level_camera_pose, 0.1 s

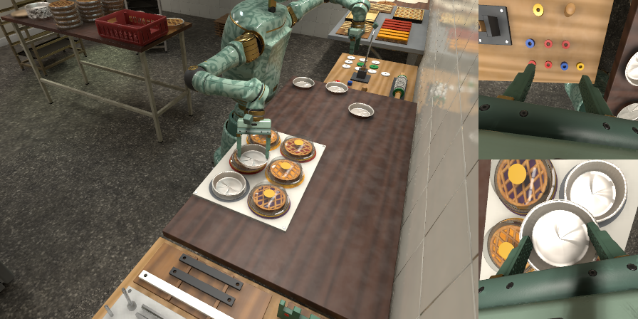R 51 681 804, -2 90 -43, -100 1 6, 84. L 635 651 1658, 7 100 -5, -61 0 -79, 68. Base. Camera 790, 0 66 75, 100 0 0
R513670451498590457400501506084 L659663664507600495439500421068 B500500500

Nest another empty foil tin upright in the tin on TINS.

R504673443493590458402501518087
